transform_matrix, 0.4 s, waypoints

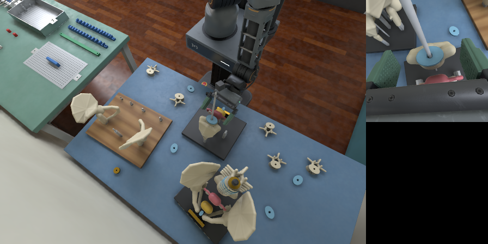R 410 236 231, 87 -2 -50, -2 -100 0, 94. Base. Camera 696 382 868, -26 -31 -91, -65 76 -7
matrix: 0.498 -0.020 0.867 0.410 -0.012 -1.000 -0.017 0.236 0.867 -0.002 -0.498 0.231; gripper: 0.094
base: 0.000 0.000 0.000

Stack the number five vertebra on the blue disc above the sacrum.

matrix: 0.501 -0.319 0.805 0.361 -0.258 -0.942 -0.213 0.203 0.826 -0.101 -0.554 0.241
